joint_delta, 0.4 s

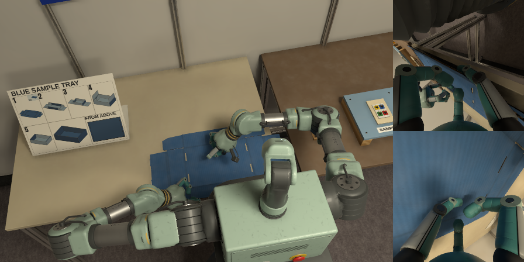R joints 68 17 -88 100 91 -67 27, 440 102 14, 1 53 -85, 30 80 51, 10, tips 0 1 146, 16 9 108, -17 9 108. L joints 24 82 -66 142 69 -34 0, 263 198 24, 21 -66 -73, -32 65 -68, 12, tips 0 5 149, 16 -9 108, -17 -9 108. Torso joints 392. Base. Camera -305 171 1335, 55 -1 -84, -15 -99 -8

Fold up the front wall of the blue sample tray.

R495500494493503497496524t500462511i500500500m500500500 L676385542485670203662498t500493497i500500500m500500501 B500500500
